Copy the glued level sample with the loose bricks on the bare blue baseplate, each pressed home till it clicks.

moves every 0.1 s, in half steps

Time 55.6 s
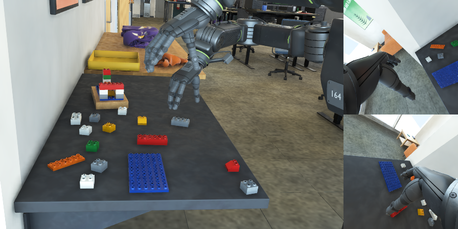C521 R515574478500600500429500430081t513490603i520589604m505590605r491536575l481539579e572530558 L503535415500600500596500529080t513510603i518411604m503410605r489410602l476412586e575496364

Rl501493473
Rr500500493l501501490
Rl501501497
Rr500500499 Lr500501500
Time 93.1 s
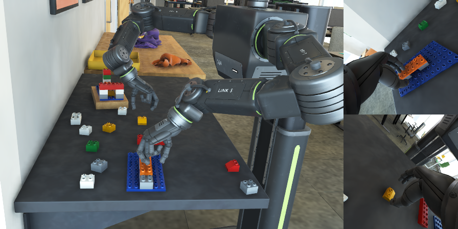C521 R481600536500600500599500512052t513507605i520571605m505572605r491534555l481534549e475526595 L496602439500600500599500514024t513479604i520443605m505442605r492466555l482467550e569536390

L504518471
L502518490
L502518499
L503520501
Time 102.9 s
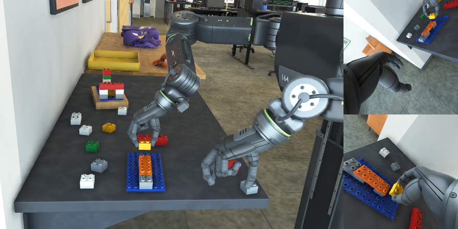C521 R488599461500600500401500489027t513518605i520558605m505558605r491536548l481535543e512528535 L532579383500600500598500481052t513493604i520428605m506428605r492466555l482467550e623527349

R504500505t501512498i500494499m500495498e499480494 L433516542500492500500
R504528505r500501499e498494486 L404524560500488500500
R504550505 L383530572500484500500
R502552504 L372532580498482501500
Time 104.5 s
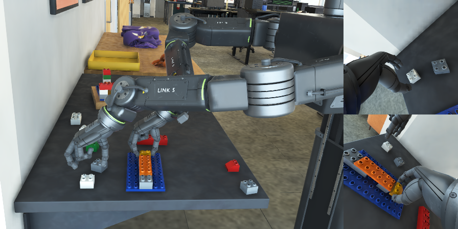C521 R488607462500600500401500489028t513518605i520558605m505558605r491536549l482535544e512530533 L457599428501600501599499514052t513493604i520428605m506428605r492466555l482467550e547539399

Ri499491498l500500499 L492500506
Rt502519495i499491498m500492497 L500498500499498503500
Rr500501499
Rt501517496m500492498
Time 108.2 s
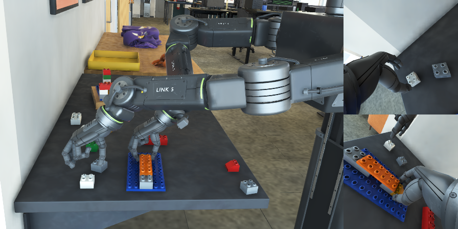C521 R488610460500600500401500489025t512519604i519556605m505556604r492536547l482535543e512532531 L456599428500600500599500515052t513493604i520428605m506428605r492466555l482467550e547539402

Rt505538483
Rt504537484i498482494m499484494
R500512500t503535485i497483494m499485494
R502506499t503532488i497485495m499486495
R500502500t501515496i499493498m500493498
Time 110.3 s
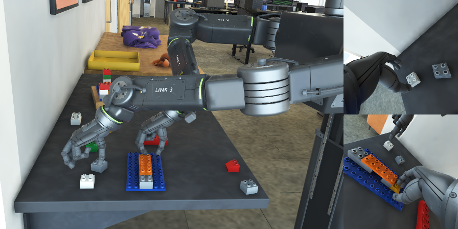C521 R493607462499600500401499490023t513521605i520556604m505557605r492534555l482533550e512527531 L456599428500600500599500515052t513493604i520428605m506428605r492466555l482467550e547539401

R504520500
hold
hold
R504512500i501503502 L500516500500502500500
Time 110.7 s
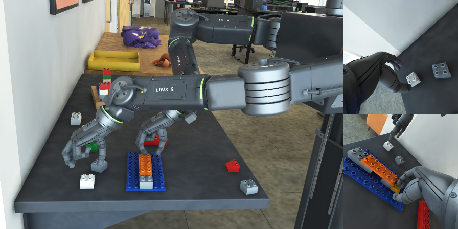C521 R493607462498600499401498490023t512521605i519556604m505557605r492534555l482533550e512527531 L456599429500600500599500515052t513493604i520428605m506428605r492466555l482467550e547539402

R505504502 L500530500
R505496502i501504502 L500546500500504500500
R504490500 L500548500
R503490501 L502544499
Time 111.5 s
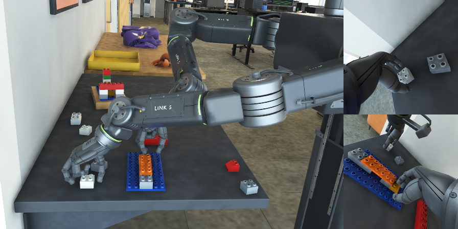C521 R493605462500600500401500490025t512521605i520559606m505557605r492534555l482533550e512526532 L455611428500600500599500513051t513492604i520429605m506429605r492466555l482467550e547546405

L504500500t500487500i500513500m500512500
Lt500495500i500505500m500506500e499494503
Lt501488498i499505499m500505498r500500499l500500499
Lt500501500i500501500m500503500r500501500l501500500
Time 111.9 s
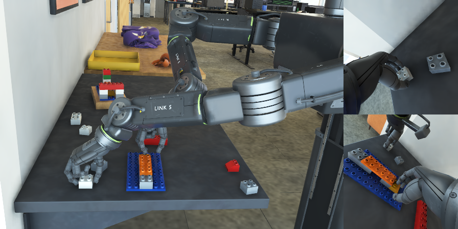C521 R493605462500600500401500490024t512521605i520558605m505557605r492534555l482533550e512526532 L455611428500600500599500513031t513482604i520439605m506438605r492466555l482467550e547545405

Lt500497500i500504500m500504500
Lt500487497i500507499m499507498r500500499
Lt503469488i499514496m499514494r500500498l500500498
R502488499 L504488500t505460481i498518494m499518492r500500497
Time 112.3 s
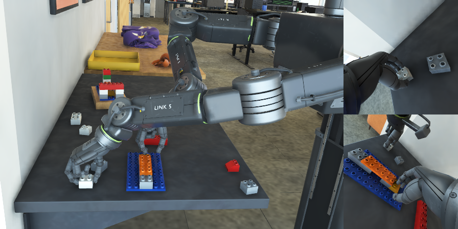C521 R493605462500600500401500490024t512521605i520558605m505557605r492534555l482533550e512526532 L455611428500600500599500513026t513480604i520441605m505441605r492466554l483467549e547545405

R503468501 L509468500t504465484i498516495m499516493
R503448516500494500500 L529452500t504466486i498518495m499517494r500500498l501500498
R503436545500484500500e511452567 L562446500t503470488i498516495m500516494r500500498
R503434582500470500500t500494500i500505500m500506500e525448612 L598450498500502500500t502475492i499513497m500513496r500500498l501500498
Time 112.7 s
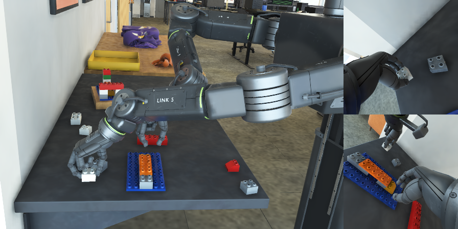C521 R493598465500600500401500487024t512521605i520558605m505557605r492534555l482533550e513522537 L459605429499600500599501513025t513479604i520441605m505441605r492467552l483467547e548541399

R501438616500456500500t500489500i500511500m500512500e547450653 L627456498t501481495i499509498m500510497r500500498l500500498
R501442636500448500500t500487500i500513500m500514500e571468681 L643464500501504497500t501486497i499507499m500507498r500500498
R502446647500442500500e598496693 L644474501501504497500t500490498i499505499m500505499r500500498l500500498
R503448649500442500500e620522687 L623492500t500493498i499504499m500504499r500499498l500499498
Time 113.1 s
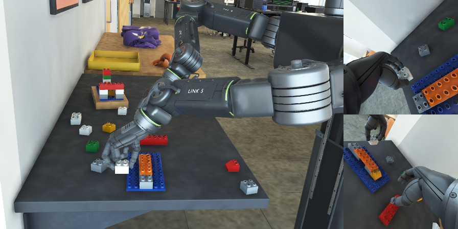C521 R493588485499600500408500461048t512509605i520570605m505570605r492534555l482533550e523515564 L480599428498600500599502512027t513480605i520441605m505441605r492467549l482467545e557535380

R503450649500442500500m500501500e635534667 L590516498t500494498i500503499m500503499l500499499
R500454632500448500500e627540631 L552526498501502497500t501492498m500504499
R500462608500458500500e603538589 L526522499t501486497i500505499m500506498r499498500l500499500
R499474573500472500500e567526550 Lt502479494i499509498m500510497
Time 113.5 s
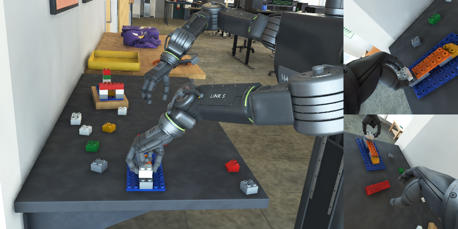C521 R493581508499600500424499435052t512507605i520571605m505572605r492534555l482533550e544521589 L492601428499600500599501511027t513481604i520441605m505441605r492466548l482466544e562536374

R501486539 Lt503473491i498513497m499513495
R500492515502494499500 Lr500499499
Lt502475492
L502500499t502477493i499512497m500512496l500499499
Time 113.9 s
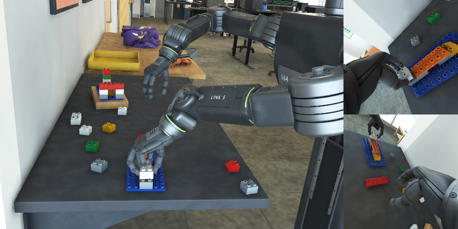C521 R493579513500600500429500430052t512507605i520571605m505572605r492534555l482533550e549523592 L492602428500600500599500510026t513480604i519441605m505441605r491464548l482465544e562536374

R504498498500500500500 Lt502479493i499511497m500511496
Lt501483495i500508498m500508497
L502500504500502500500t501486496i499507498m500507498
L503502507t501487497m500506498
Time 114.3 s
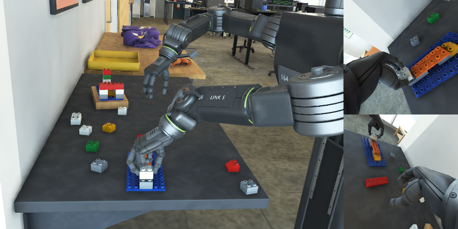C521 R493579513500600500429500430052t512507605i520571605m505572605r492534555l482533550e549523592 L492602429500600500599500510027t513480604i520441605m505441605r491464547l482464543e562536374

L503504507t501488498i499506499
L503506505t501485497i500507499m500507498
L503506501t501482495i500508498m500508497
L502508499
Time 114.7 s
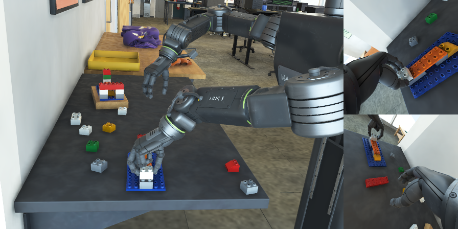C521 R493579513500600500429500430052t512507605i520571605m505572605r492534555l482533550e549523592 L492603430500600500600500510027t513480605i520441605m506441605r491464547l482464543e562537375

L502506495t501484496m500507498
L504504494t501485496i499507499
R502500499 L500502496
L498502501t502483496m499508498
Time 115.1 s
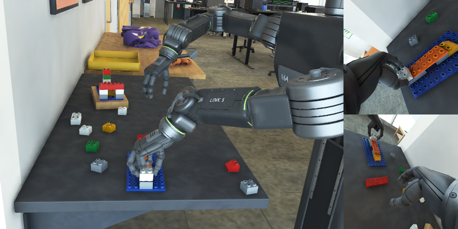C521 R493579513500600500429500430052t512507605i520571605m505572605r492534555l482533550e549523592 L492604429500600500600500510027t513480604i520441605m506441605r491464547l482464543e562537375

L498502505
L503502507t502485496i499507498
L508502503t501486496m500507497
L510502498t501487497i499507498m500507498
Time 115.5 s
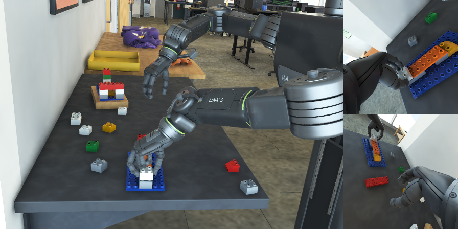C521 R493579513500600500429500430052t512507605i520571605m505572605r492534555l482533550e549523592 L492604430500600500600500510027t513480604i520441605m505441605r491464547l482464543e561538376

L506502495
L502504495t502481495i499510498m500510497
L500510496t503467487i498517495m499516494l500501501
R502498499 L501514497t505457477i498523492m499521490
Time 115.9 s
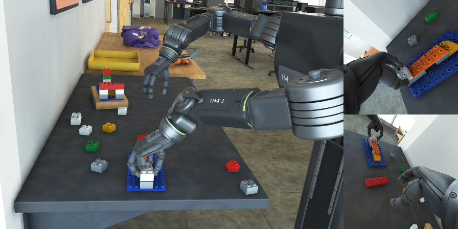C521 R493579513500600500429500430052t512507605i520571605m505572605r492534555l482533550e549523592 L492604430500600500600500510026t513480604i520442605m505442605r491464547l482465543e562538375

L501520497m499521490
L501524497t505457476m499521490
Lt505457476i496523491l500500499
Lt505458478i495521492m497520492
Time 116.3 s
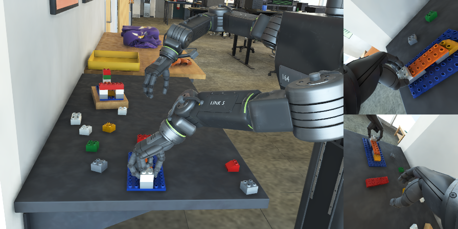C521 R494579513499600500429500430052t512507605i520571605m505572605r492534555l482533550e549523592 L492605430499600500599501510025t514480604i522442605m507442604r491464547l481465543e562539376

Lt504460480i495520493
Lt504461481i496519494m497519492
L501518497t504462482
hold
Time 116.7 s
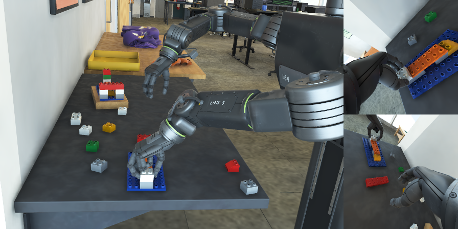C521 R493579513500600500429500430052t512507605i520571605m505572605r492534555l482533550e549523592 L492605430499600500600501509025t513480604i520442605m504442604r491464547l481465543e562539376

R491502491500504500500 L501514497i498518494m500518493
R476510478500512500500 L503508497
R449522457500524500500 L503504497t502479494i499509498m500509497
R425534438500538500500 L501502497t499500500i500501500m499500500
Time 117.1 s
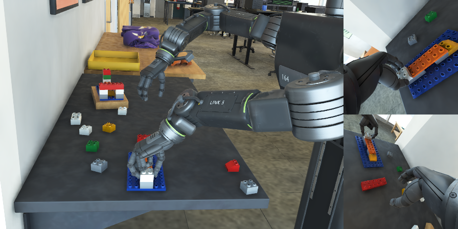C521 R488581509500600500423500436052t512507605i520571605m505572605r492534555l482533550e544522589 L492605430500600500600500510026t513481604i520442605m506442605r491464547l481465543e562539376

R407542422500548500500 L501492497t500501500i500499500
R397546411501554502500 L503472497t500501500i500498500m499499500
R393548407499558503500e394506366 L514452487500504500500t500501500i500498500m499498500e509468482
R393548407500558504500e406516354 L533438467500506500500t500501500i500497500m499497500e532456461
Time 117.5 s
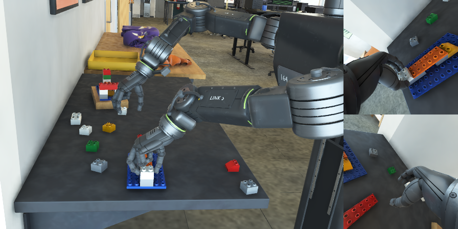C521 R470589495501600500408501462052t512507605i520571605m505571605r492534555l482533550e527521571 L492601429500600500600500509031t513484605i520440605m504440605r491464547l481465543e562537374

R393548408500558504500e418528346 L557436443500512500500t500507499i500494500m500493500r500500501l500500501
R394546410500556504500e432536340 L578444417500514500500t500510499i500488500m501488500r500501504l501501504
R405542419500552504500 L591450401500518500500t500509500i500490500m501490500r500501503l501501503
R423534434500542504500 L600456392500520500500i500494500m501494500r500502505l501501505
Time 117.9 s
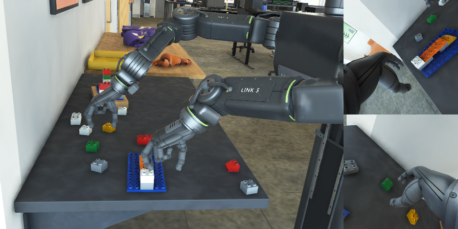C521 R453597481501600501400501492052t512507605i520571605m505571605r492534555l482533550e514525546 L505592415499600500600501501051t513493604i520429605m505429605r492465550l482466546e575530362

R448522456499530503500 L601454389499520498500r500500503
R474510477 L603454390499520498500l500501503
L602456393501520497500t500499500r500500502l500500501
L600456396502520499500l500500501
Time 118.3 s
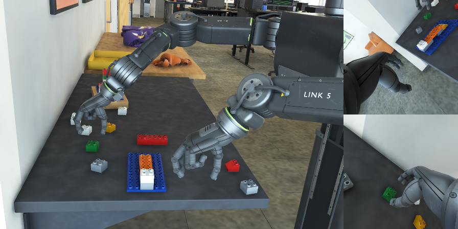C521 R448599477501600500400501502052t512507605i520571605m505571605r492534555l482533550e512529535 L521584397499600500599501489052t513493604i520428605m505428605r492465554l482467549e601526351

L589460408502518499500
R501500502501500502500 L571468425500514500500r500500501
L549478449499510498500l501500501
L527488472r500501501
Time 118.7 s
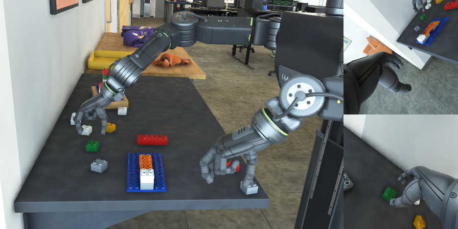C521 R448599477500600501400500502052t512507605i520571605m505571605r492534555l482533550e512529535 L533579385499600500598501481052t513493604i520428605m505428605r492466555l482467550e623527349

hold
hold
hold
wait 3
R502498504 L499500503
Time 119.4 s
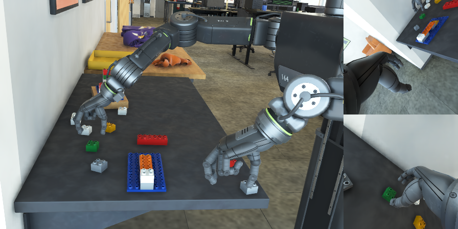C521 R448600477500600501400500502052t512507605i520571605m505571605r492534555l482533550e512529535 L533579384500600500598500481052t513493604i520428605m505428605r492467556l482467550e625527349

hold
L500500504
hold
hold
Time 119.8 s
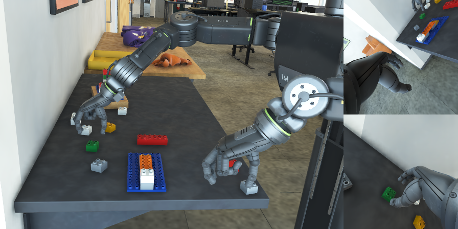C521 R448599477500600501400500502052t512507605i520571605m505571605r492534555l482533550e512529535 L533579384500600500598500481052t513493604i520428605m505428605r492467556l482467550e624527349

hold
R502524504
R504548505500502500500
R504564505
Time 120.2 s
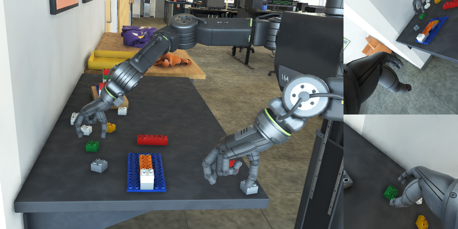C521 R448604477500600501400500502052t512507605i520571605m505571605r492534555l482533550e512531535 L533579384500600500598500481052t513493604i520428605m505428605r492467556l482467550e624527349

R502558504
R501540502
R501520502t500503500i500497500m500497500
Rt500509500i500492500m500492500
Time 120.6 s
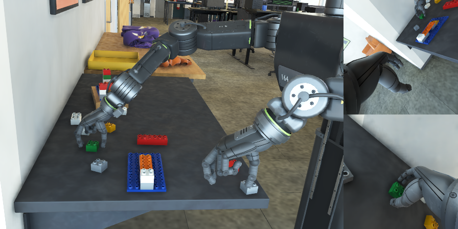C521 R448611477500600501400500503049t512508605i520570605m505570605r492534555l482533550e513536533 L533579384500600500598500481052t513493604i520428605m505428605r492467556l482467550e624527349

R503500503t500512500i500488500m500488500
Rt500511500i500489500m500489500
Rt501511498i499495499m500495499l500500499
Rt500499500i500498500m500499500l501500500
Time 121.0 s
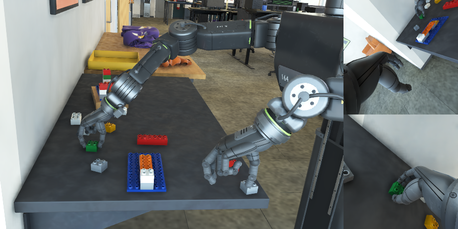C521 R448611477500600501400500503029t513519604i520560605m505560605r492534555l482533550e513536533 L533579384500600500598500481052t513493604i520428605m505428605r492467556l482467550e624527349

Rt501512497i499493498m500494498l500500499
Rt502526491i498484496m500486495r500500498l500500498
Rt505540481i497478492m499480491l500500498
R503488501t504536484i498481494m499483493r500500497l501500498e498488496
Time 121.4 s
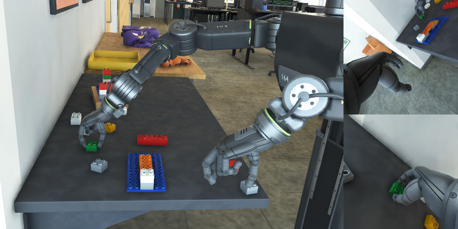C521 R448611477500600501400500503026t512520604i519558605m505558604r492534553l482533548e513536533 L533579384500600500598500481052t513493604i520428605m505428605r492467556l482467550e624527349

R505468497t504534486l501501498
R520452482500498500500t503530488i499483495m500485495r500500498
R545446455500496500500t503525491i498486496m500488496r500500498l500500498
R570450428500494500500t502518495i498490498m500491498r500500498l500500498
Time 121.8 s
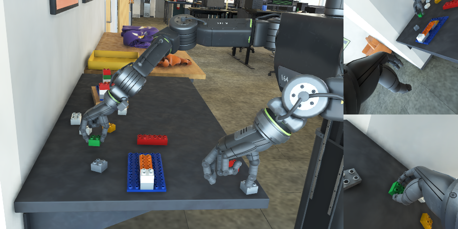C521 R452604473499600501400499502026t512520604i520558605m505559605r492534551l482533546e512531534 L533579384500600500598500481052t513493604i520428605m505428605r492467556l482467550e624527349

R590458405500492500500t502513497i499493499m500494498r500500498e497472460
R601464394499492498500t501509498i499494499m500495499r500500498l500500498
R606468387499490498500t501507499i500495499m500496499r500501498l500501498
R608470386499490498500t500505499i500496499m500497499l500501499
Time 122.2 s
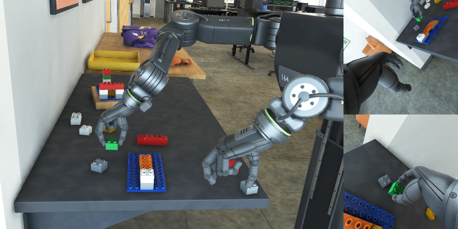C521 R468598455500600500400500497028t512518604i520558605m506559605r492534549l482534544e512527526 L533579384500600500598500481052t513493604i520428605m505428605r492467556l482467550e624527349

R609470388500490500500t501508499i500495499m499496499e507478415
R606472391500492500500t501513497i499494498m499494498r500501499e513466404
R601476396500492500500t501517496i499493498m499493498e518466401
R587492411l500501499
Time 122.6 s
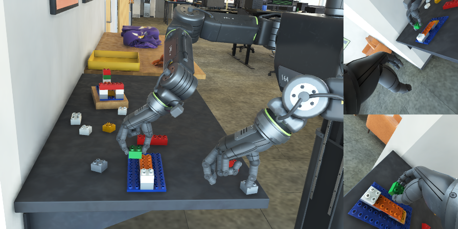C521 R486593436499600500400499492027t512519604i520558605m505558605r492535548l482534544e513523512 L533579384500600500598500481052t513493604i520428605m505428605r492467556l482467550e624527349

R562514438499494498500t502519495i499491498m500492497r499501499 L501498502
R537526465i499490498m500491497
hold
hold
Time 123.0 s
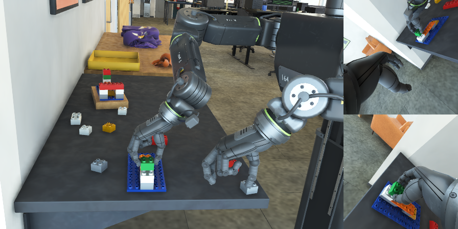C521 R492597430500600500400500490027t512519604i520558605m505558605r491536547l482535543e515525504 L533579384500600500598500481052t513493604i520428605m505428605r492467556l482467550e624527349

R503502501t502517496i499491498
Rt502516496i499492498m500492498
Rm500493498
Rt501514497i499493498m500494498
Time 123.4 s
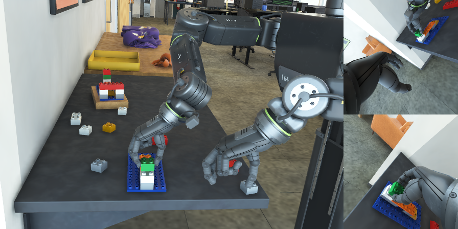C521 R492597430500600500401500490027t512519604i520558605m505558605r491536547l482535543e516525503 L533579384500600500598500481052t513493604i520428605m505428605r492467556l482467550e624527349

R502500499t501513497
R503502497500502500500
Ri499494499
R504504498
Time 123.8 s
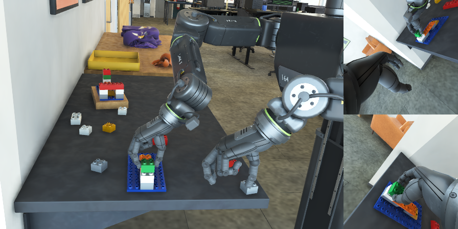C521 R492598429500600500400500491027t512519604i520558605m505558605r491536547l482535543e516525503 L533579384500600500598500481052t513493604i520428605m505428605r492467556l482467550e624527349

R503506501t501515497i499493499
R501508502
R500506500t501514497
R501502497t501512497i499493498
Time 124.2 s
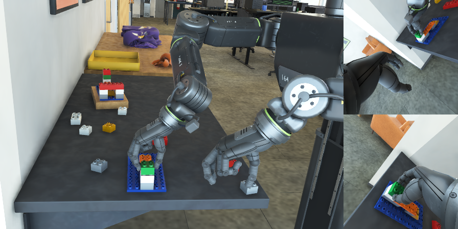C521 R492599429500600500400500491027t512519605i520558606m505558605r491536547l482535543e516526502 L533579384500600500598500481052t513493604i520428605m505428605r492467556l482467550e624527349

R500500500t501511498i499494499m500495499
R497500503t501510498i499495499
R498500510
R502500510
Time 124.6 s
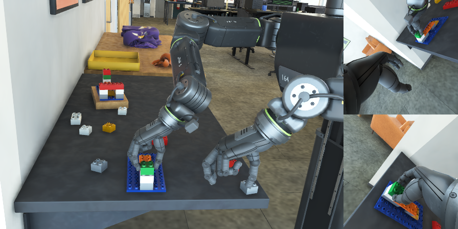C521 R492599429500600500400500491028t512518605i520558606m506558605r491536547l482535543e516527502 L533579384500600500598500481052t513493604i520428605m505428605r492467556l482467550e624527349

R508502507t501510498
R510502502m499496498
R506502499
R501504497t502514497i499493498m499494498r500500501l500499501
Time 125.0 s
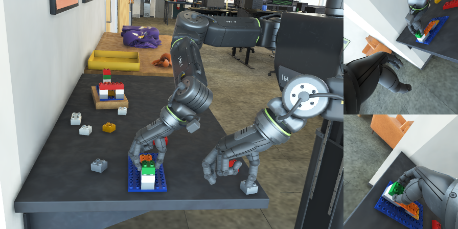C521 R493599429500600500400500491028t512518604i520558606m505559605r491536547l482535543e516527502 L533579384500600500598500481052t513493604i520428605m505428605r492467556l482467550e624527349

R497510499t503527491i499486496m500487496
R498514501t506541480i498479492m500480491
R499520503t507544476i497478491m499479490
R499524503t507544476i496477491m498479490r500500499
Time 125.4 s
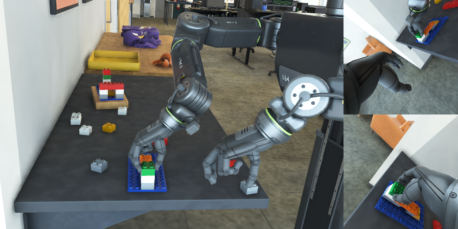C521 R492600429500600500400500491025t512519604i520557605m504557604r491536548l481534544e516528502 L533579384500600500598500481052t513493604i520428605m505428605r492467556l482467550e624527349

Rl501501499
R500518504t507543477m503480491
Rt508542479
hold
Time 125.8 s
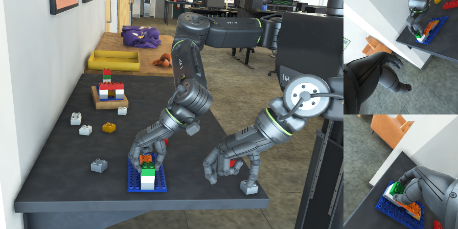C521 R492600429500600500400500491025t512519604i518557605m508557604r491536547l482535543e516528502 L533579384500600500598500481052t513493604i520428605m505428605r492467556l482467550e624527349

Rt506540480i499479492m497481492r500501500
Rt505539482i499480493m496482493
R501512502t504537483i499481493m497483493
R499506503t505537484
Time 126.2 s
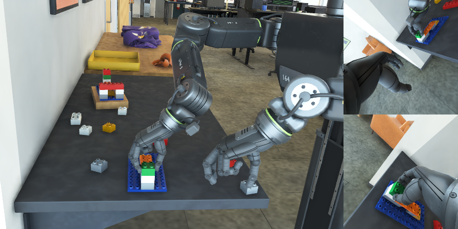C521 R492600429500600500400500491025t512519604i521557605m506557604r491536547l482535543e516528502 L533579384500600500598500481052t513493604i520428605m505428605r492467556l482467550e624527349

R501502502t502520494i498490497m499491497
R501500502t499500500i499500500m499500500
R501490502t499499500i499501500m499501500e499490498
R502470504t500499500i500502500m499502500e500476500
